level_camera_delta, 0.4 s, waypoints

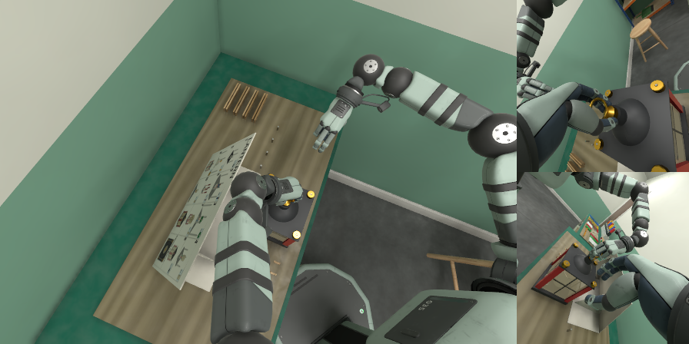R 222 590 335, -19 95 -24, -57 -31 -76, 40, tips 12 13 104, 20 65 105, 5 65 105, -8 34 55. L 127 644 189, 7 100 3, -93 7 -37, 19, tips 13 -23 104, 21 -54 106, 5 -54 105, -9 -35 48. Base. Camera 880, 8 92 38, 100 -8 0

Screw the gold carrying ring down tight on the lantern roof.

R500500500500500499499t500500500i500500500m500500500r499500500 L500501498500598500486t500488497i498508498m500505498r500500500 B500500500
